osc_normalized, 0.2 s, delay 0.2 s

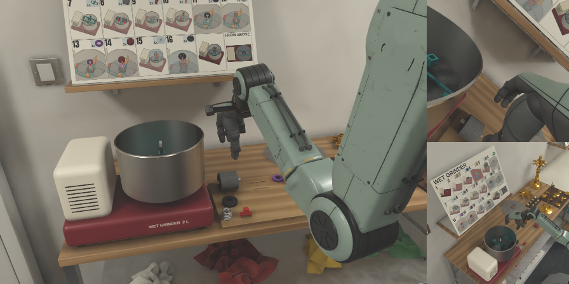R 478 -338 171, 4 -11 -99, 68 -73 11, 70, tips 19 11 149, 30 101 150, 8 101 150, -13 48 80. Base. Camera 115 381 562, 45 -78 -43, -87 -49 -3

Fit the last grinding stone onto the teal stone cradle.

[-0.027, -0.030, -0.140, 0.002, -0.009, -0.026, -0.22, 0.000, 0.000, 0.000, 0.000, 0.000, 0.000, 0.000, 0.000, 0.000, 0.000, 0.000, 0.000, 0.000, 0.000, 0.000]
